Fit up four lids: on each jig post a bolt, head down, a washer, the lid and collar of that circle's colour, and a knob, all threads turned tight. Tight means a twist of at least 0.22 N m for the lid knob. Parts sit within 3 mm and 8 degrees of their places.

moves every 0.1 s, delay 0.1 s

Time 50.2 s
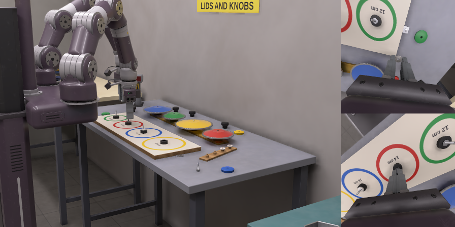C514 R457621714500600499482501598003e443505677 L444613769500600500443500582018e414500740

hold
hold
R500500499500500500516
hold
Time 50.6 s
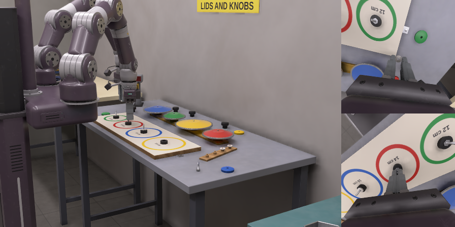C514 R457622714500600499482501598003e444506677 L444613769500600500443500582018e414500740

hold
hold
R499496499
R499490499
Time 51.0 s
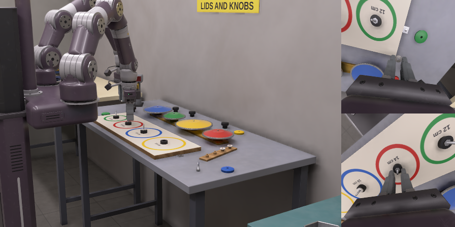C514 R457622714500600499482501598019e444506677 L444613769500600500443500582018e414500740

R502484494501500500505 L499499498
R507480484 L499498496
R513482472 L499498493
R519489461 L498499490
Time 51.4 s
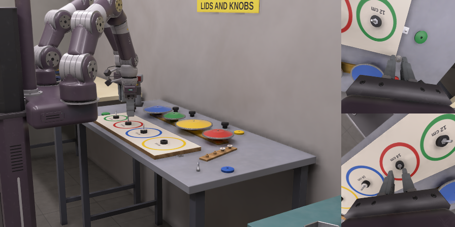C514 R458616711500600500482500598024e444501673 L444613768500600500443500582018e414499739

R523495454 L498499490
R524498451499500499500 L498499490
R524499451 L498499489
R524499452 L498499489
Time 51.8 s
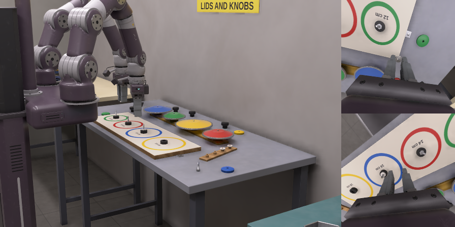C514 R468613692500600501482499598024e449495662 L443613764499600500443500582018e413498737

R524500452 L498499490
R524500452 L497499490
R524500451 L497499490
R523500451 L498499489
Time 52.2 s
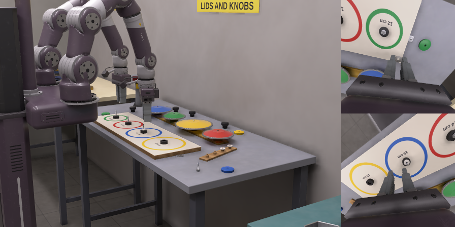C514 R479613672500600501482499598024e455493650 L443613760500600500443500582018e413497735

R524499451 L498499489
R524500451 L498499490
R524500452 L497499490
R524499452 L497499490
